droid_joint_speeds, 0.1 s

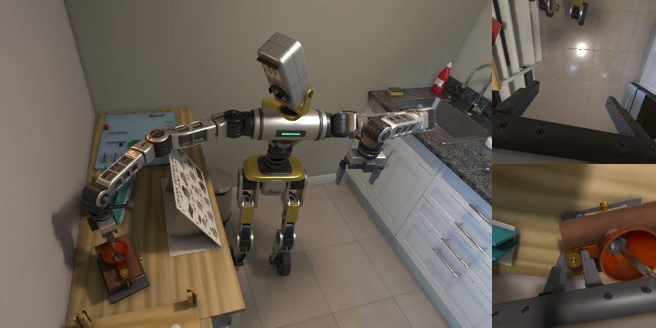R joints 85 71 -87 42 -90 88 -148, 409 -653 125, 0 0 -100, 87 49 0, 24. L joints 131 45 -101 108 -57 98 -117, 365 173 344, 0 0 -100, 0 100 0, 110. Torso joints 479. Base. Camera 1078 -326 1047, -74 13 -66, 9 99 8

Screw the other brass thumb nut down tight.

[-0.03, -0.02, 0.07, -0.02, -0.05, 0.04, 2.08, 0.81, 0.00, 0.01, 0.00, 0.00, 0.00, 0.00, 0.00, 0.00, 0.000, 0.000, 0.000, 0.00]
